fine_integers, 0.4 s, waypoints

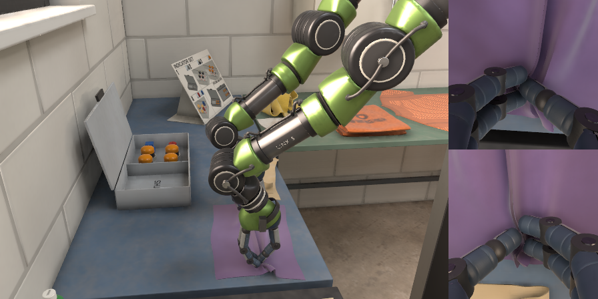R 500 -104 18, 1 0 -100, 100 0 1, 0, tips 0 -10 146, 12 5 147, -12 6 147. L 505 113 18, 1 0 -100, -100 0 -1, 0, tips 0 6 145, 12 -5 147, -12 -3 146. Base. Camera 630 790 594, -7 -91 -41, -100 8 -1
49953,-10373,1777,22211,22126,31,0,0,-992,14553,1151,451,14681,-1151,619,14707,50455,11299,1822,-22140,22195,-160,0,0,555,14546,1151,-516,14694,-1151,-326,14623,0,0,0

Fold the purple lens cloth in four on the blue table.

49998,-10440,4499,21944,21865,746,0,0,1758,12983,1151,-1603,13534,-1151,-1586,13526,50367,11290,4506,-21840,21894,-777,16,0,-2184,12795,1151,1661,13494,-1152,1671,13471,10,16,3
